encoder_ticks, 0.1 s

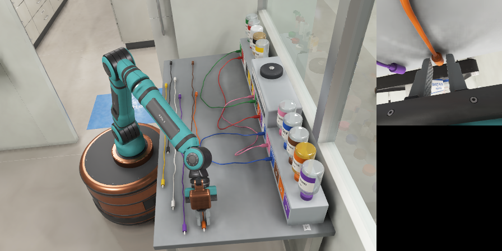R joints 46 18 95 -47 36 67, 601 -707 19, 10 -73 -68, 99 13 0, 22. Camera 733 -1285 1031, -16 72 -68, 99 12 -11
2576,2250,3124,1515,2457,2812,22

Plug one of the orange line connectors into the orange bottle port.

2577,2251,3125,1512,2455,2815,22
